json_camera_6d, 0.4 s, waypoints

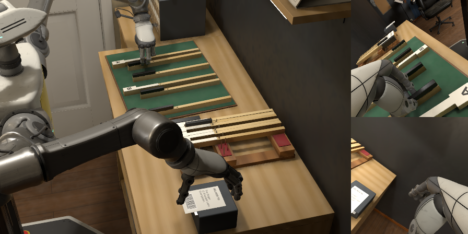R 69 169 1171, 1 78 63, 97 -15 17, 104, tips 9 -10 133, 25 112 135, 7 113 135, -11 113 131. L -123 -222 2048, 1 78 62, -31 -59 75, 6, tips 16 -38 134, 26 -61 136, 6 -60 136, -11 -44 68. Base. Camera 1152, -1 -78 -63
{"right": {"position": [0.069, 0.169, 1.171], "rotation": [-0.227, -0.609, 0.760, 0.974, -0.147, 0.173], "gripper": 0.104, "thumb": [0.009, -0.010, 0.133], "index": [0.025, 0.112, 0.135], "middle": [0.007, 0.113, 0.135], "ring": [-0.011, 0.113, 0.131]}, "left": {"position": [-0.123, -0.222, 2.048], "rotation": [-0.952, 0.200, -0.232, -0.306, -0.591, 0.747], "gripper": 0.006, "thumb": [0.016, -0.038, 0.134], "index": [0.026, -0.061, 0.136], "middle": [0.006, -0.060, 0.136], "ring": [-0.011, -0.044, 0.068]}, "base": [0.000, 0.000, 0.000]}

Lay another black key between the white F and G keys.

{"right": {"position": [0.069, 0.168, 1.171], "rotation": [-0.227, -0.609, 0.760, 0.974, -0.148, 0.172], "gripper": 0.104, "thumb": [0.009, -0.010, 0.133], "index": [0.025, 0.112, 0.135], "middle": [0.007, 0.113, 0.135], "ring": [-0.011, 0.113, 0.131]}, "left": {"position": [-0.119, -0.263, 2.003], "rotation": [-0.952, 0.200, -0.232, -0.306, -0.591, 0.746], "gripper": 0.000, "thumb": [0.019, -0.057, 0.128], "index": [0.024, -0.050, 0.132], "middle": [0.006, -0.049, 0.131], "ring": [-0.011, -0.045, 0.063]}, "base": [0.000, 0.000, 0.000]}
